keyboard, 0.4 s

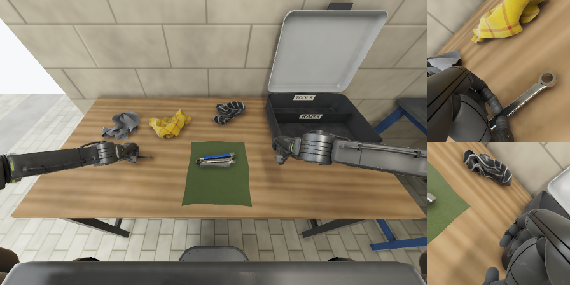R 229 485 318, 0 100 1, -8 -1 100, 18, tips 14 18 90, 14 60 91, 5 37 62, -9 33 56, -18 32 50. L -347 602 382, 0 100 0, 3 0 -100, 1, tips 15 -28 91, 16 -47 91, 6 -37 55, -8 -34 49, -18 -34 45. Base. Head 0 52. Camera 608, 0 79 61, 100 0 0

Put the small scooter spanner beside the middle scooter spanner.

L> r11 w1 x1 thumb -1 -1 0 index 0 1 -1 middle 0 -1 -1 ring -1 -1 -1
